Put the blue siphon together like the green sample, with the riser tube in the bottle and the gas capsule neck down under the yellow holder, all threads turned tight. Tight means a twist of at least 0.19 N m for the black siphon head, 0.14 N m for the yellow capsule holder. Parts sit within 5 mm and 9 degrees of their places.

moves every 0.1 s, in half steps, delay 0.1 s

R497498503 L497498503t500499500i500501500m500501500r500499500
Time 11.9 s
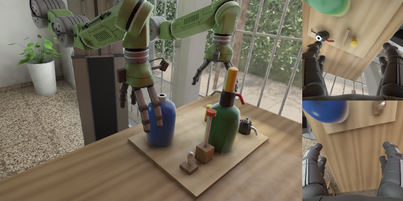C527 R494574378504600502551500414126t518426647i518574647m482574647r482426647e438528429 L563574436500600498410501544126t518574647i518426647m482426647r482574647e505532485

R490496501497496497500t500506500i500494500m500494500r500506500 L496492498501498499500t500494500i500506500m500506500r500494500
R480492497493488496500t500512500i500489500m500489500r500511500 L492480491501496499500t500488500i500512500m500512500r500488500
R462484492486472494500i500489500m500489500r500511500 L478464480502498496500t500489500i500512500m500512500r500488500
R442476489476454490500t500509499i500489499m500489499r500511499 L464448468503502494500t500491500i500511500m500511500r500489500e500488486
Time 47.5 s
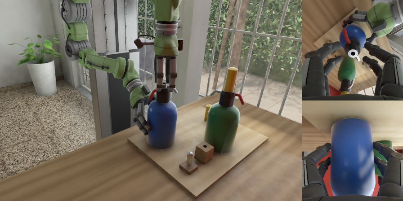C527 R510601407554559440575500566087t519447647i518550647m482554647r482444647e418558495 L512563404500600501485499599049t518532647i518468646m482468647r482533647e516524477

L502532504t500490500i500510500m500510500r500490500
L501520502t500488500i500512500m500512500r500488500
Lt500494500i500511500m500511500r500489500
Lt500499500i500505500m500505500r500495500
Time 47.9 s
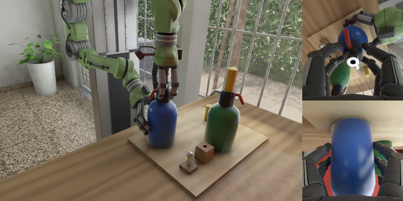C527 R510601407554559440575500566087t519447647i518550647m482554647r482444647e418558495 L512570404500600500478500598031t518523647i518477646m482477647r482524647e516527478

Lt500496498i500503499m500504498r500495498
Lt500485495i500517494m500518493r500481493
Lt500476490i500529486m500530486r500468485
Lt500473488i500535482m500535482r500463481
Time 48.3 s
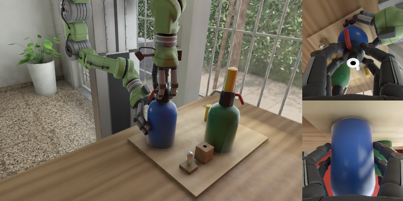C527 R510601407554559440575500566087t519447647i518550647m482554647r482444647e418558495 L512570404500600500479500598026t519521646i518479646m482480646r482522646e516527478

L501498502500508500500
L499498503500526500500r500465482
L499496503500550500500t499476489i500533483m500532483r500466483
Rt499507501i501488500m501485501r501519501e500502500 L499498503500580500500t499477490i500533484m500532484e500480504
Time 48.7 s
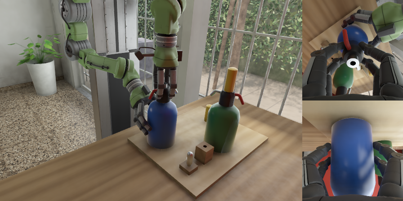C527 R510601407554559440575500566087t519447647i518550647m482554647r482444647e418558495 L512570404500600500499500600024t520519646i518480646m482481646r482521646e516527478

Ri501488500m501485501r501519501 L499498503500600500500
Ri501488500m501485501r501519501 L499498503500606500500i500532484r500467484
Rt500508500i501487500m501484500r501520501 L499498503500608500500
Ri501485499m501482500r501522500 L499498503500610500500t498478490m500531485
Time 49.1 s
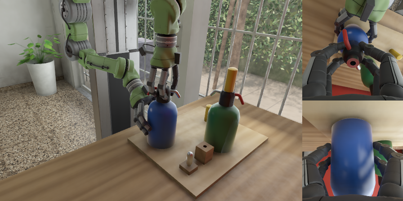C527 R510601407554559440575500566086t518447647i518550647m482555647r482444647e418558495 L512570404500600501570500571024t520519646i518480646m482481646r482521646e516522479

Rt500509500i501485499m501482500r501522500 L499498503500610500500
Ri501485499m501482500r501522500 L501498502500610500500i501531485r501468485
Rt500508500i501486500m501483500r501521500e500502500 L501498502500610500500e502476504
Rt500507500i501487500m501484500r501520500 L501498502500608500500
